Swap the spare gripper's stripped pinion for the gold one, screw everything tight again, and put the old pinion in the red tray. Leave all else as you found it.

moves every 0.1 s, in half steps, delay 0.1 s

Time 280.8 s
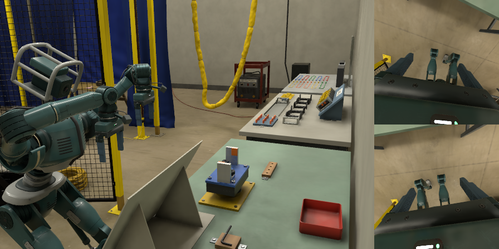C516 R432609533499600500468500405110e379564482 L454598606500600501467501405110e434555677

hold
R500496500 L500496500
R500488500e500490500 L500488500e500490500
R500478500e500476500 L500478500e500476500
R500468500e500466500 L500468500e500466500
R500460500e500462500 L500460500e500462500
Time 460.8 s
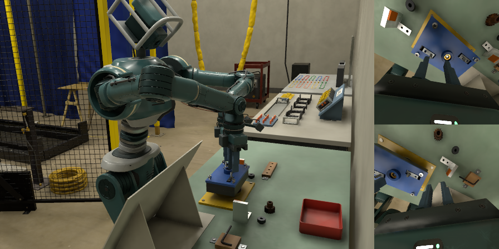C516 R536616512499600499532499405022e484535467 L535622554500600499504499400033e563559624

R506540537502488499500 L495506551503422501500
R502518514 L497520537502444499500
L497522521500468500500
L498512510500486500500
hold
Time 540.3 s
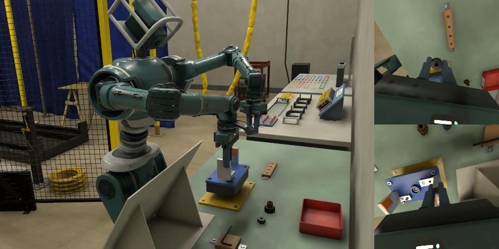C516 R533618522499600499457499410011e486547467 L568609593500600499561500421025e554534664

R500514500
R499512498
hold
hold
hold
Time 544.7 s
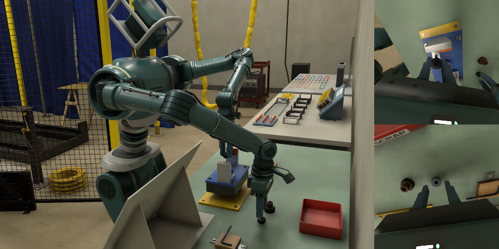C516 R556646492498600499459499409040e495552475 L535621556500600499562500422025e561535620

R499502498 L500500500
R500518500 L500514500
R501532502 L501526502
R501534502 L501524502
R499528503499500498460 L500516500
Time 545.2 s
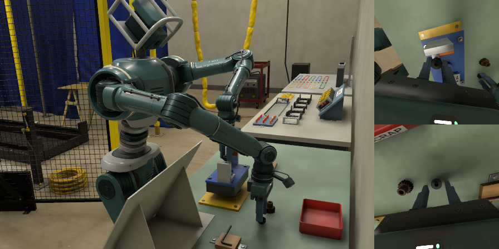C516 R556650492498600499459499409040e495555476 L535624556500600499562500422025e561537620

R500514500 L498512501
L500512500500508500500
R500500500 L500508500500550500500
L500502500500594500500e499498498
L500502500500616500500
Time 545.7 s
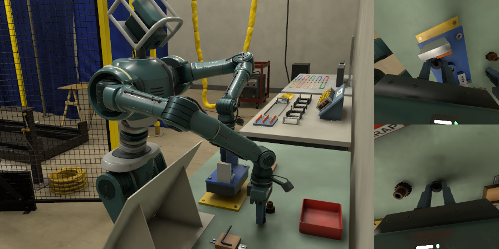C516 R556653492499600499459499409026e496557476 L535627556500600499540500408025e561539619

L500502500500620500500
L500502500500620500500e500502496
L501502502500618500500
L501502502500618500500
L501502502500620500500e499502498
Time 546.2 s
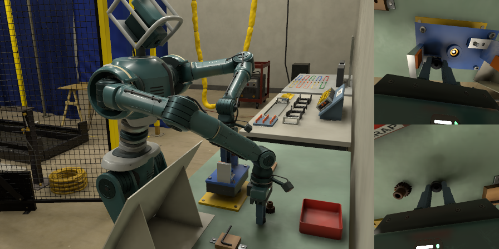C516 R556653492499600499459499409026e496557476 L535627556500600499435499424025e561539619

L501502502500620500500
L501502502500620500500
L501502502500618500500e498500496
L501502502500618500500
L501502502499620498500
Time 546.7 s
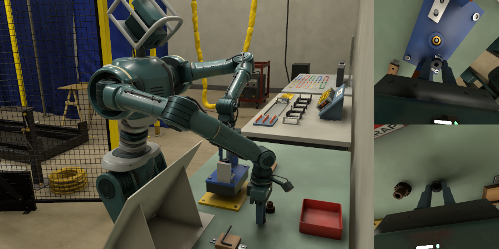C516 R556653492499600499459499409026e496557476 L535627556499600500403499525025e561539619

L501502502499620498500e500500500
L503502501500618500500
L503502501500618500500e499500498
L503502501500620500500
L503502501499620498500e499500498
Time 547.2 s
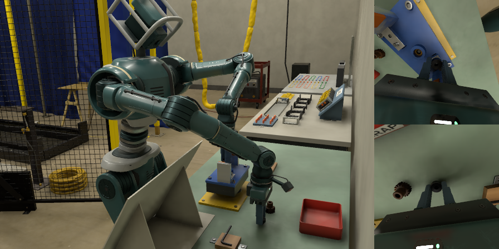C516 R556653492499600499459499409026e496557476 L535627556499600500481500598025e561539619

L502502499499620498500
L502502499500620500500e500500500
L504502498500618500500
L504502498500618500500e500498500
L502502499500620500500
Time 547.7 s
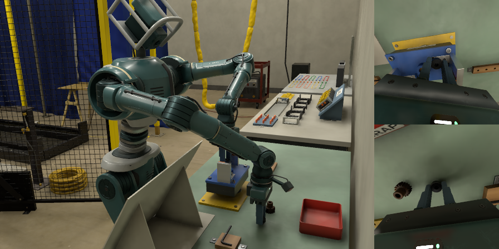C516 R556653492499600499459499409026e496557476 L535627556500600500580500560025e561540619

L501500497500612500500
L501496497498570501500
L501490497e498490501
hold
L501492497499500498500
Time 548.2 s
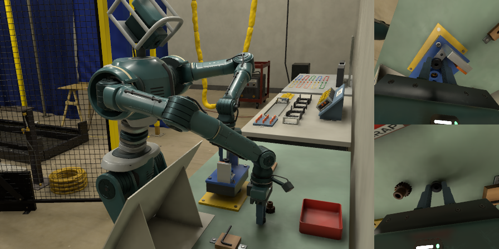C516 R556653492499600499459499409026e496557476 L535627556499600500600501499025e561539619

hold
hold
R500470500 L501492497500500500510
R500438500 L501492497500500500506
R500410500
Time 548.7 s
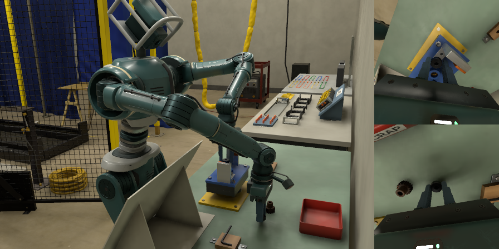C516 R556648492499600499459499409026e495555476 L536626556500600500600500499032e561539619

R498398501 L499500503500492500500
R500388500 L499502503500450500500
R498390496501498502500 L499502503500406500500
R490396487501486502500 L498502501500386500500e500498500
R480410476500472500500 L500502500500382500500
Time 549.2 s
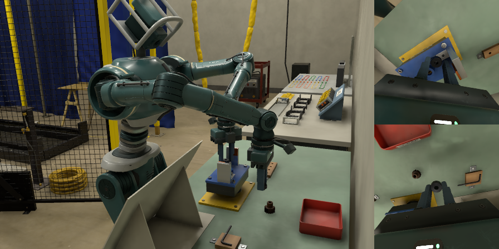C516 R556620491499600499460499408026e490540471 L535626556499600500590501545031e561539619

R473444466500462500500 L499500498499380498500
R472480464499460503500 L500500500500380500500e498498496
R483496477499474503500 L500502500500380500500
L500502500500380500500
L501502502500382500500e498498496
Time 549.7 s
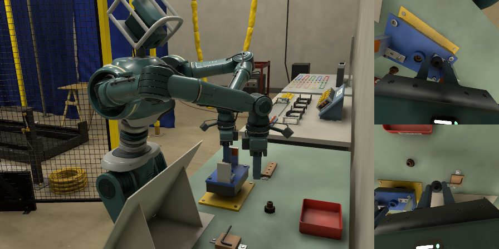C516 R550610484499600499487499401026e482534466 L535626556500600500498500600031e561538619

L501500502500382500500
L500500500500380500500
L500500500500380500500e498496496
R500500500 L500502500500380500500
L500500500500382500500
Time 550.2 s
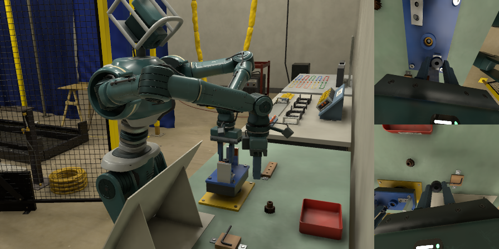C516 R550610484498600499487499401026e482534466 L535626556500600499409500542031e561538619

L500500500500382500500e499496498
L500502500500380500500
L500502500500380500500e499496498
L500500500500380500500
L500500500500380500500e499496498
